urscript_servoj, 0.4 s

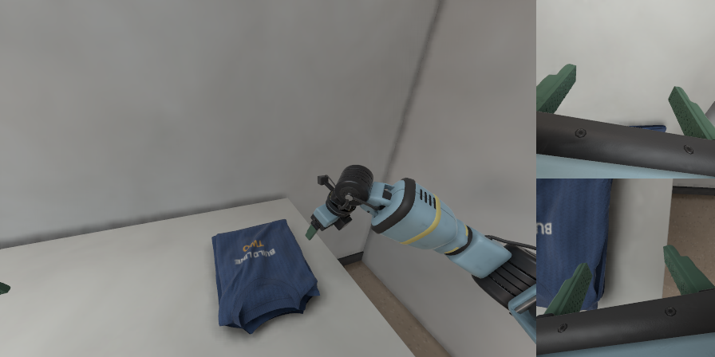R joints 88 53 -49 106 -117 93 26, 571 -312 967, 40 3 -92, 27 -96 9, 85. L joints 100 68 -53 121 85 -102 -41, 459 344 1037, 26 -1 -97, 97 1 26, 110. Torso joints 411. Base. Head -17 26. Camera 199 -27 1349, 86 -27 -43, -30 -96 0
servoj([1.5296, 0.9217, -0.8616, 1.8583, -2.0475, 1.6148, 0.4456]) # right
rq_move(58) # right
servoj([1.7491, 1.1867, -0.9248, 2.1129, 1.4776, -1.7836, -0.7081]) # left
rq_move(1) # left
set_torso([0.411])
set_base([0.000, 0.000, 0.0000])
set_head([-0.3011, 0.4497])

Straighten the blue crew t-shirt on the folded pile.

servoj([1.4740, 1.1494, -0.7886, 2.0864, -1.8816, 1.6451, 0.3581]) # right
rq_move(18) # right
servoj([1.7495, 1.1861, -0.9251, 2.1130, 1.4769, -1.7847, -0.7076]) # left
